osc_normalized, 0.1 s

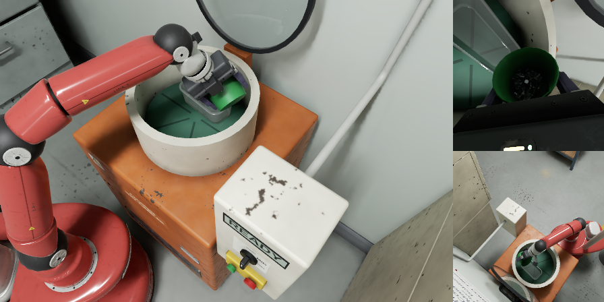R 577 270 864, 51 14 -85, 82 21 53, 86. Camera 509 -278 1474, 6 53 -85, 99 -11 1

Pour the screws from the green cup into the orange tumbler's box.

[0.002, 0.013, -0.004, -0.083, -0.006, 0.066, -0.38]
